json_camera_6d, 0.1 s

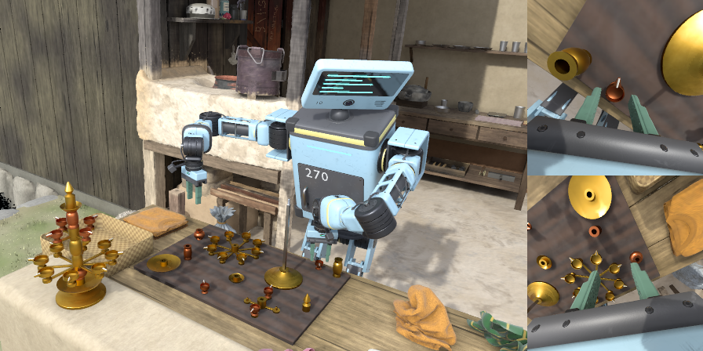R -268 88 1657, -5 94 34, -64 -29 71, 50. L 211 309 1623, -4 94 34, -100 -7 6, 46. Base. Camera 900, 5 -94 -34
{"right": {"position": [-0.268, 0.088, 1.657], "rotation": [-0.767, 0.183, -0.615, -0.640, -0.292, 0.711], "gripper": 0.050}, "left": {"position": [0.211, 0.309, 1.623], "rotation": [-0.075, 0.338, -0.938, -0.996, -0.066, 0.056], "gripper": 0.046}, "base": [0.000, 0.000, 0.000]}

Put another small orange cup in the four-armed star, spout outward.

{"right": {"position": [-0.268, 0.088, 1.657], "rotation": [-0.767, 0.183, -0.615, -0.640, -0.292, 0.711], "gripper": 0.050}, "left": {"position": [0.210, 0.325, 1.628], "rotation": [-0.066, 0.339, -0.939, -0.997, -0.063, 0.047], "gripper": 0.046}, "base": [0.000, 0.000, 0.000]}
